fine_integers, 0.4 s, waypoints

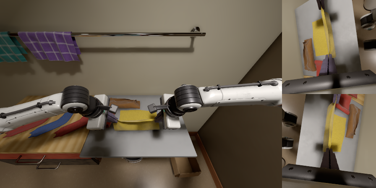R 427 -84 879, 33 17 -93, 94 0 34, 2. L 424 136 878, 33 -17 -93, -94 -1 -34, 2. Base. Head 0 42. Camera 154 0 1303, 74 0 -67, 0 -100 0
42674,-8442,87886,20611,21336,5435,237,42360,13628,87830,-20819,21153,-5446,189,0,0,0,16,7329

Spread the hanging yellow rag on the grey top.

39846,-8547,84838,20904,21558,5054,0,39556,13570,84817,-21104,21367,-5074,56,-1,1,-1,8,7327
